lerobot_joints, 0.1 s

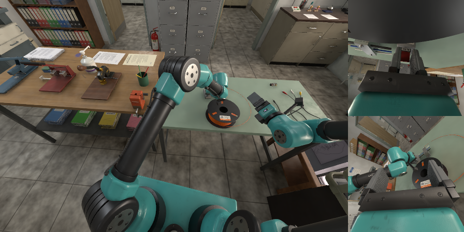R joints 22 15 134 129 52 46, 523 -264 262, 92 36 -15, 18 -74 -64, 94. L joints -27 64 83 -65 39 94, 763 -77 57, 42 13 -90, -30 96 0, 23. Camera 42 17 693, 59 13 -80, 22 -98 0
{"right_j1.pos": 22.2, "right_j2.pos": 14.6, "right_j3.pos": 134.1, "right_j4.pos": 129.1, "right_j5.pos": 51.9, "right_j6.pos": 46.0, "right_grip.pos": 100, "left_j1.pos": -26.5, "left_j2.pos": 64.3, "left_j3.pos": 83.3, "left_j4.pos": -64.9, "left_j5.pos": 39.2, "left_j6.pos": 93.9, "left_grip.pos": 25}

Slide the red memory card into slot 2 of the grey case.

{"right_j1.pos": 22.2, "right_j2.pos": 14.6, "right_j3.pos": 134.0, "right_j4.pos": 129.1, "right_j5.pos": 51.9, "right_j6.pos": 46.0, "right_grip.pos": 100, "left_j1.pos": -26.5, "left_j2.pos": 64.7, "left_j3.pos": 82.8, "left_j4.pos": -63.6, "left_j5.pos": 39.2, "left_j6.pos": 92.7, "left_grip.pos": 23}
